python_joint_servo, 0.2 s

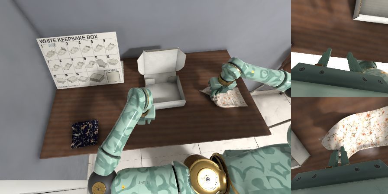R joints 108 4 -80 84 -134 122 38, 530 47 74, 0 3 -100, -1 -100 -3, 9. L joints 127 99 -84 129 -132 141 -23, 360 437 125, 0 0 -100, 0 -100 0, 50. Torso joints 140. Base. Camera 121 408 764, 50 2 -87, -1 -100 -2
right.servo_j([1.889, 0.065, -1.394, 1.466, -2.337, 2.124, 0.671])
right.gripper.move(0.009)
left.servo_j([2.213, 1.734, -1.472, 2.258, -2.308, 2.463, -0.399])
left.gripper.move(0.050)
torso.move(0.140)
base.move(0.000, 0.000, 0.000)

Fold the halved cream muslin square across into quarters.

right.servo_j([1.890, 0.113, -1.368, 1.509, -2.322, 2.126, 0.676])
right.gripper.move(0.005)
